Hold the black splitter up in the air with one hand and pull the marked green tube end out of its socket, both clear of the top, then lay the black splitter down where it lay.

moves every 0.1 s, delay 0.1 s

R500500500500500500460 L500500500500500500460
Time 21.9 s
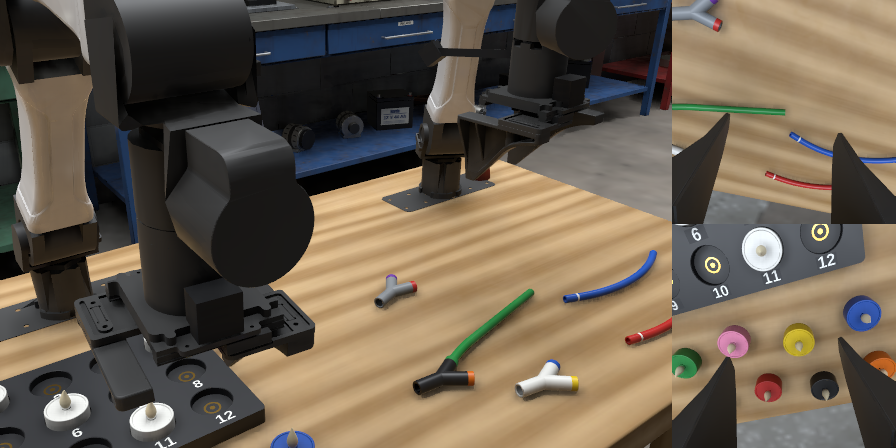C524 R474577349501600500582499557075 L548566432498600502580500560075

R507499502499494497460 L499500494497504503460
R518497505498486492470 L497500485493511507469
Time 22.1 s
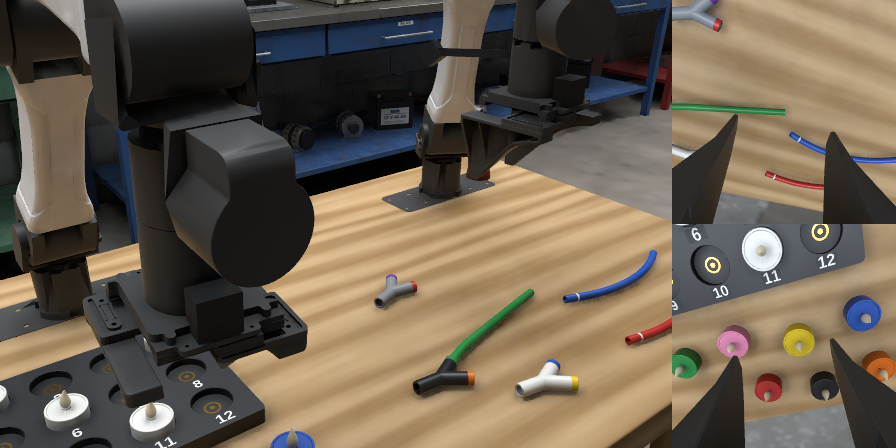C524 R474577349501600500582499558053 L548566432498600502580500560054

R531496510496475487500 L495500476488519511500
R543495517495465482500 L493500468484525514500
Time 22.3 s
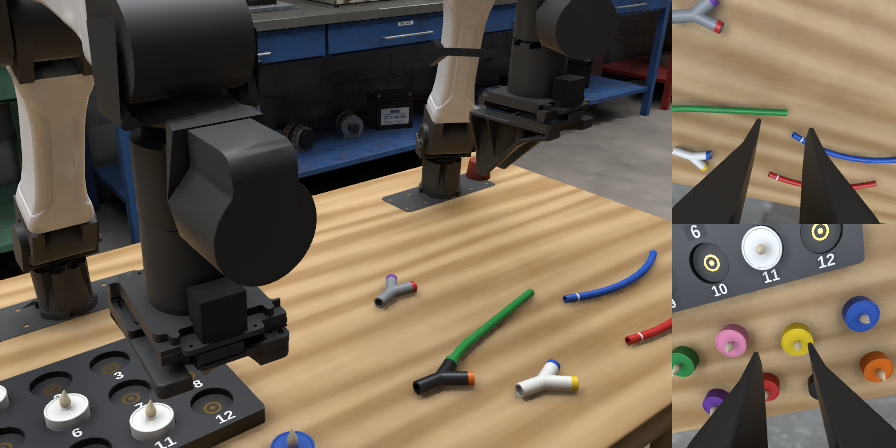C524 R475577349503600500579498561034 L548566432497600501582502557034

R554493523493457479500 L494500464481530516500
R561492525492452476500 L494500462479533517500
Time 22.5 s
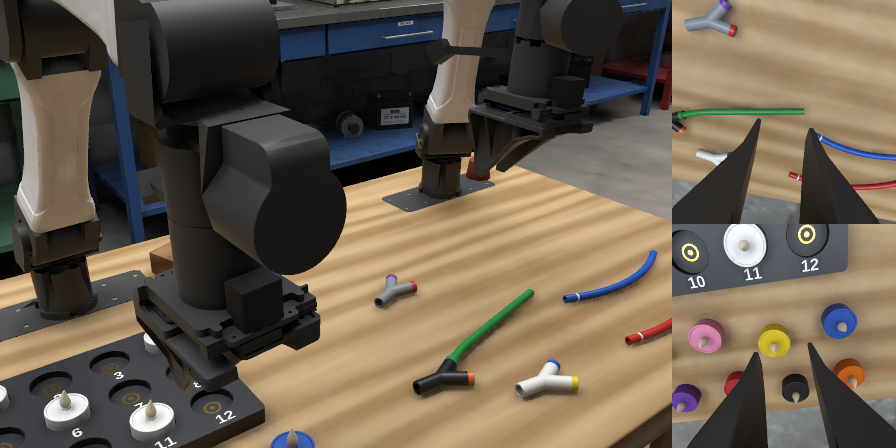C524 R480577352508600500569494572034 L547566429491599495587510548034

R565493526491449476500 L493499463479535518500
R566496528491447476500 L492499465479535518500
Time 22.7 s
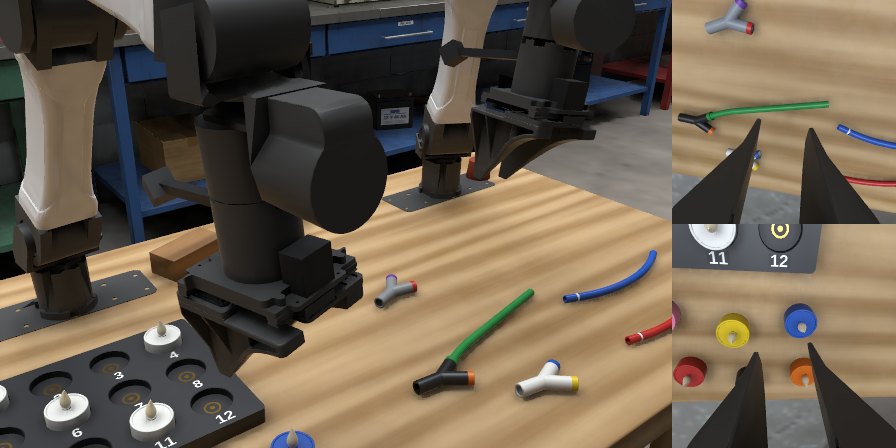C524 R488577357518598500552491585034 L547566425483598489592520535034

R565500529491447476500 L491498466479535519500
R563504530492447476500 L490498469479535519500
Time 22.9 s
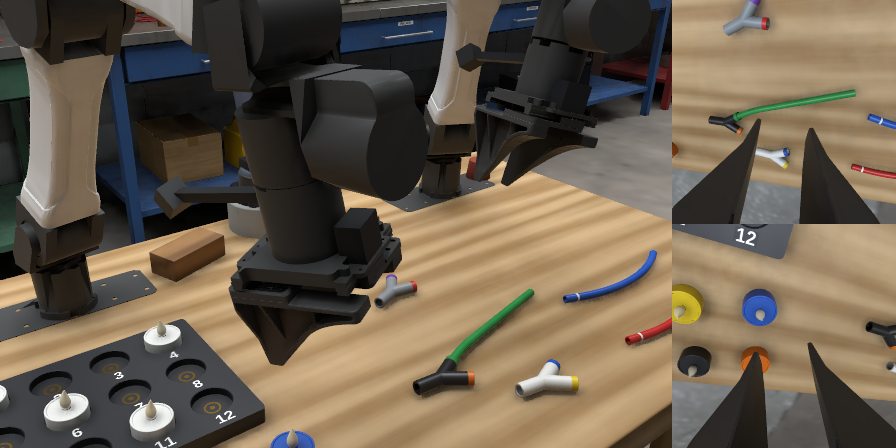C524 R497577361526596502529490595034 L546566420474595485594529519034

R560512530492447477500 L490497472480534519500
R558521531493448478500 L489497476482533519500
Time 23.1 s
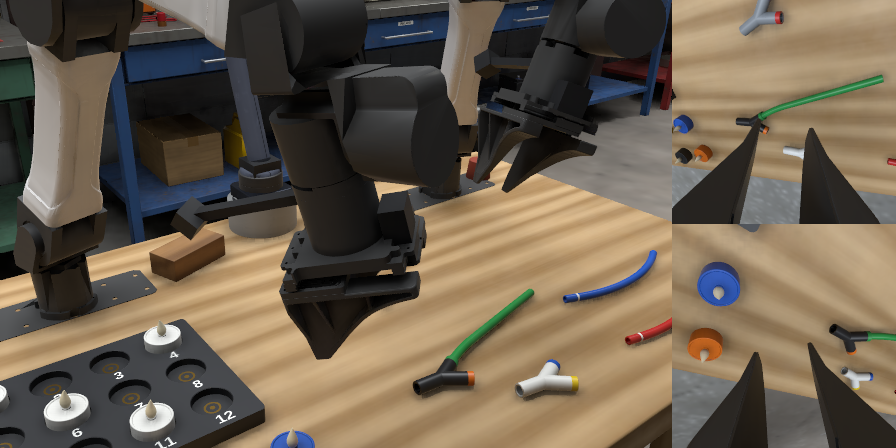C524 R505579366534594508505490599034 L545566417464591482593537503034

R551528529494452481500 L490497479484529517500
R543531526496458484500 L491498482487526515500
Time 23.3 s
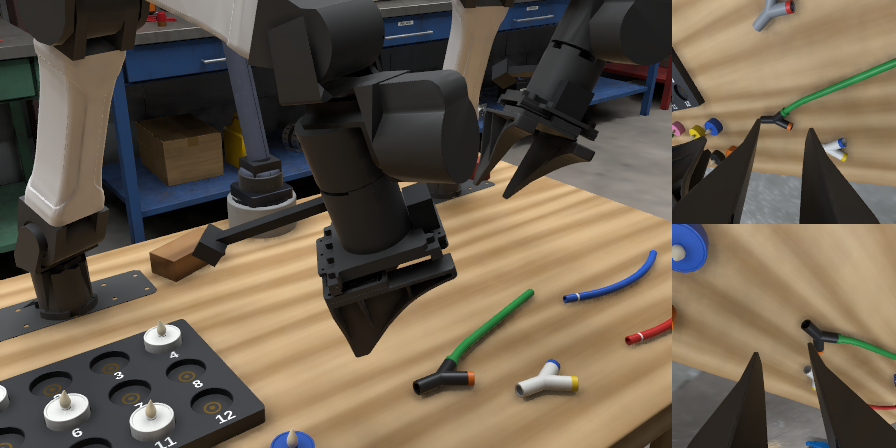C524 R512581371539591513481494598034 L544566413455587480589544487034

R530532521498467489500 L494500485491520511500
R514532515500477495500 L497502487
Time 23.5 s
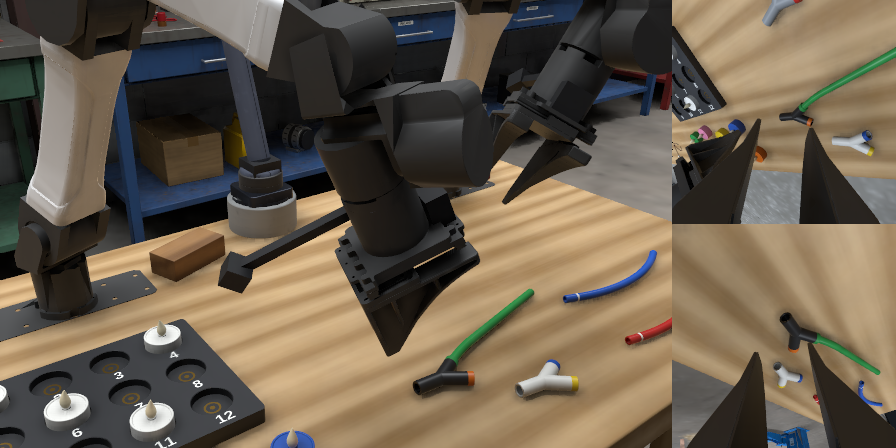C524 R518584375543588519463498593034 L543566410447583481584547474034

R504526511501485499500 L499502491496508505500
R500518507 L500502495
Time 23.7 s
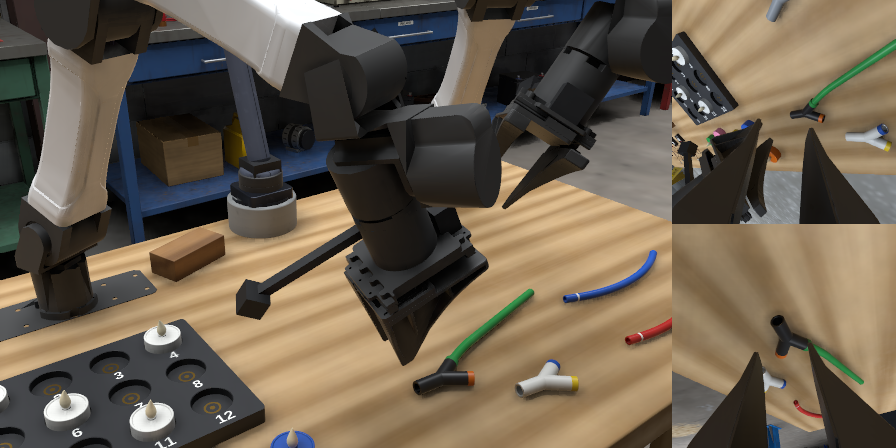C524 R520588377542588524453499588034 L543566408444581482581548467034

R501512505
hold
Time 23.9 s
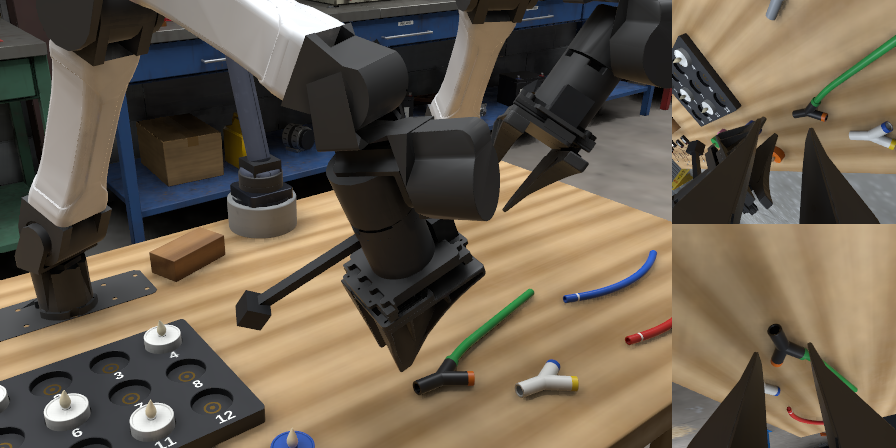C524 R519590377541588525450499587034 L543566408443580482580549465034

hold
R511509504500497498500
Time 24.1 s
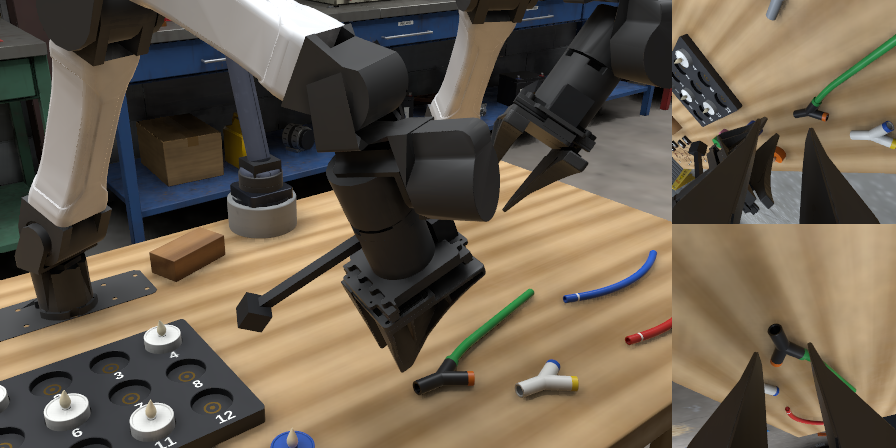C524 R519590377541588525449499586034 L543566408443580482580549464034

R527508502498496494500
R538513504497494491500
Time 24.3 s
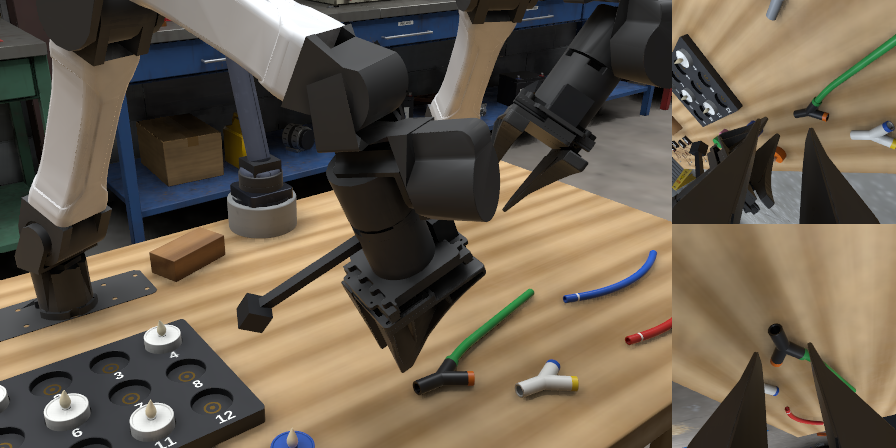C524 R520590377542588525449500586034 L543566408443580482580549464034

R544520506497492490500
R537526507498492492500
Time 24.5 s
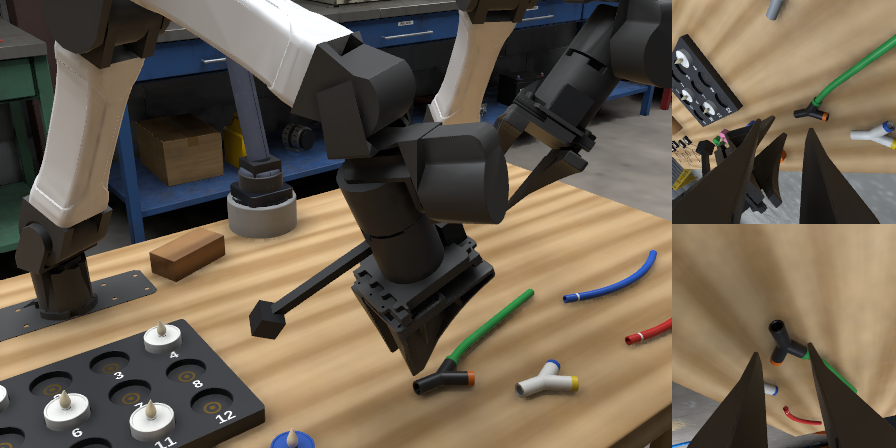C524 R523592378543587525447502585034 L543566408443580482580549464034

R523531508500494496500
R510530508502496500500
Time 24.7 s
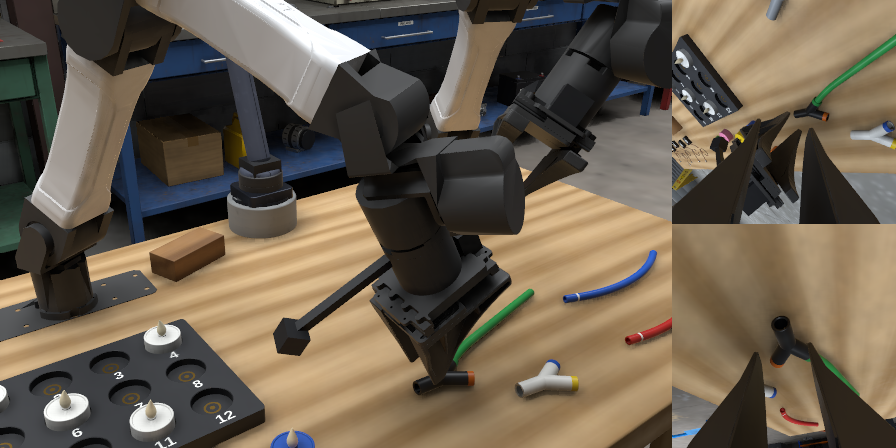C524 R528596379544586525444504583034 L543566408443580482580549464034

R501526507503497502500
R496522508503498503500
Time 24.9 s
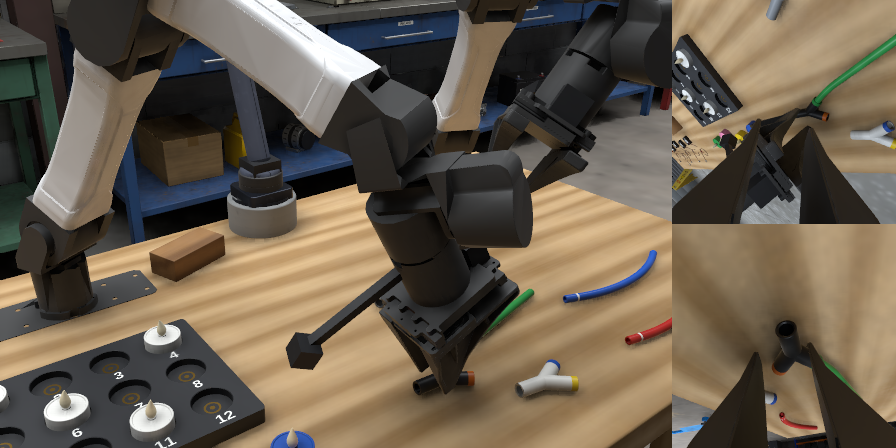C524 R530598380545586526444505582034 L543566408443580482580549464034

hold
R497513506
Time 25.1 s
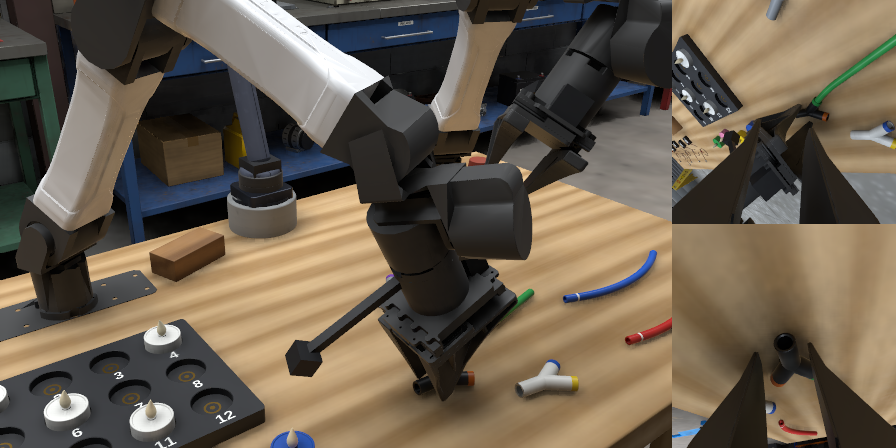C524 R529600380544586526443504582034 L543566408443580482580549464034

hold
R498512506502498502466
hold
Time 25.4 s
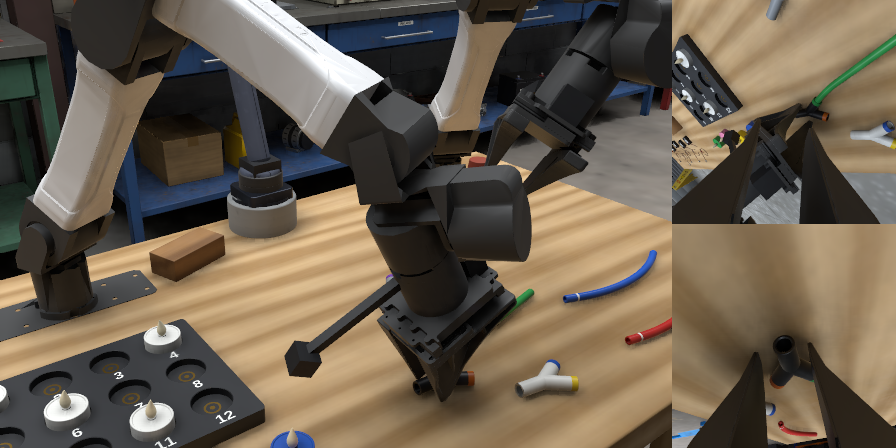C524 R529600380544586527443503582034 L543566408443580482580549464034

hold
hold
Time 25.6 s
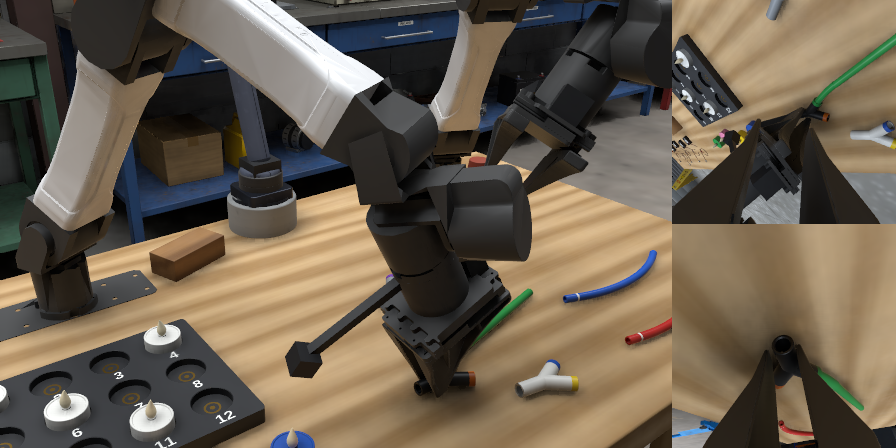C524 R529600380544586526443504582013 L543566408443580482580549464034

hold
R496502507504499502500 L500502492498500502500
R493488508506499501500 L500503484495501503500
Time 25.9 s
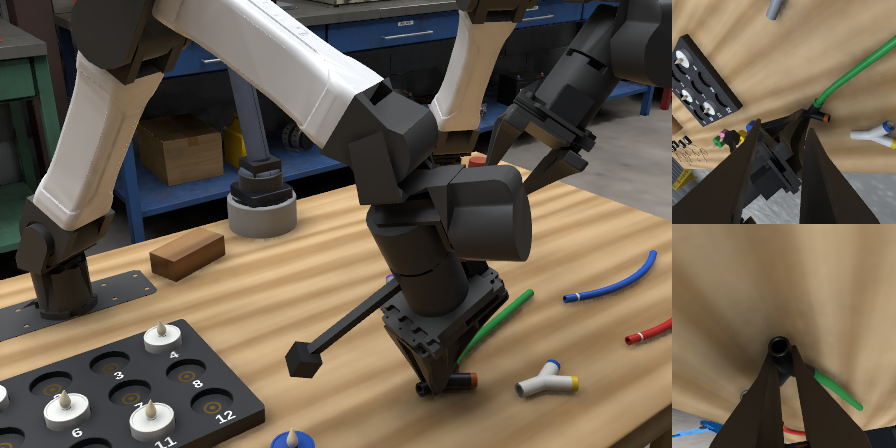C524 R529600380544586527443504582013 L543566408443580482580549464034

R496471506507499499500 L499504476492501505500
R502455501506499495500 L498506469490501506500
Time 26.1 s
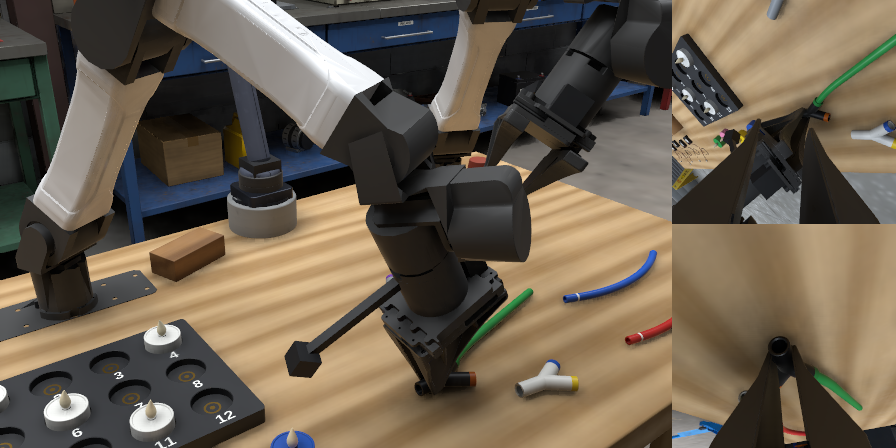C524 R529600380543586528443502582013 L543566407443580481579549464034

R517440494499498483500 L498507467489500506500
R532431485490497470500 L497507467490500507500
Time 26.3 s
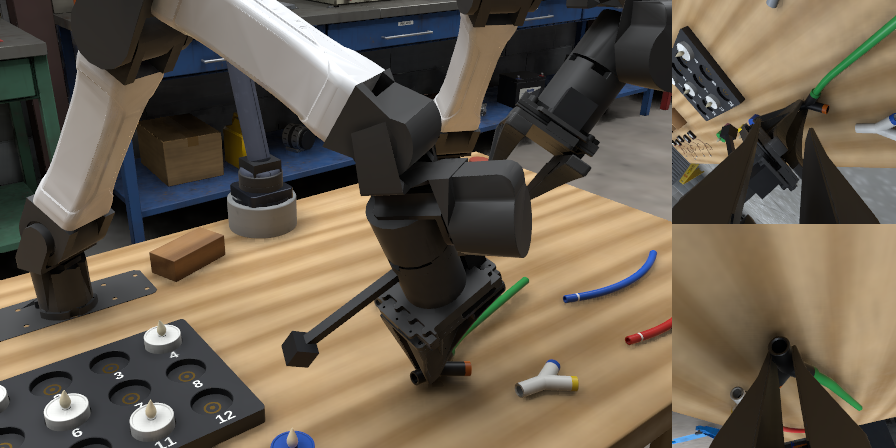C524 R528597381543585531443499582013 L542567404441578479578549462034

R535425486481496458500 L497507469490500507500
R535423492474495449500 L497507470491500507500
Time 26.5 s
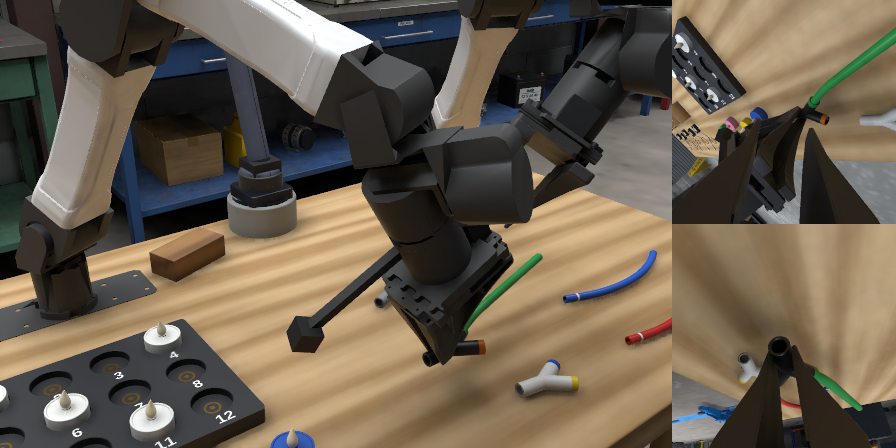C524 R531588379552581528443508582013 L542568401439576476577549460034

R523434498473496449500 L497507474
R512448501474497454500 L497507477494499506500
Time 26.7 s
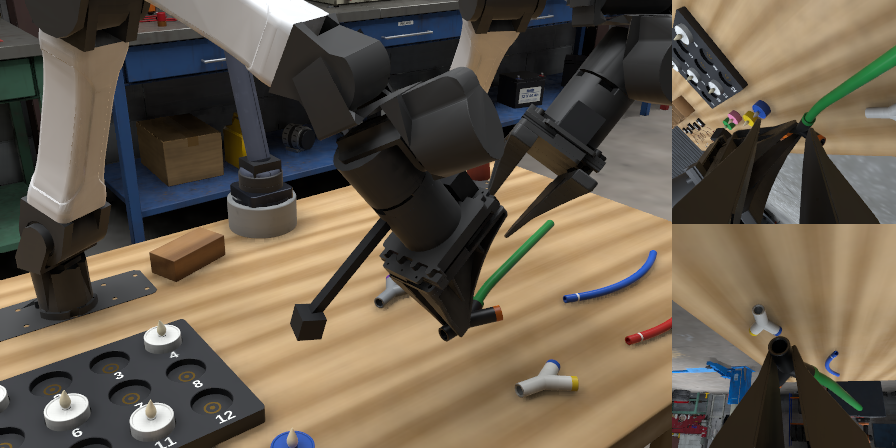C524 R533580379567572520446528579013 L541569398437574474576550458034

R502468506 L498506481
R492490510487498480500 L498506485497499504500
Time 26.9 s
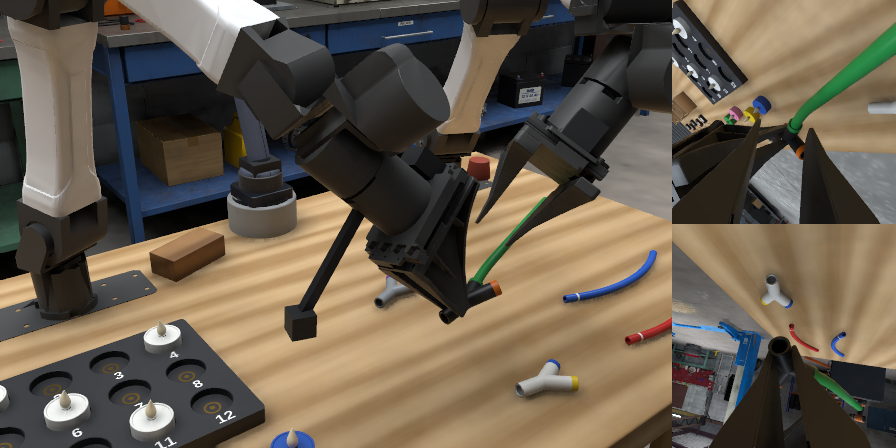C524 R532576380579560515452545575013 L541570395436572473575550457034

R490498509492499489500
R494498505 L499505491
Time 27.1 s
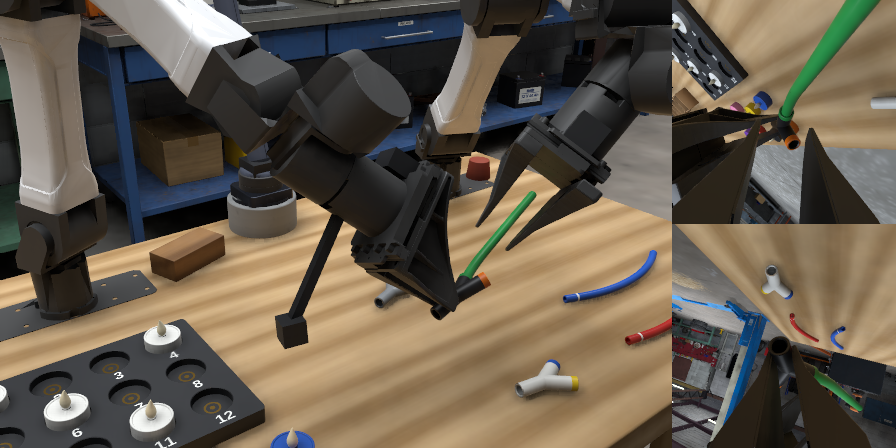C524 R530576382583554513455552573013 L541570394436571471575550456034

hold
hold
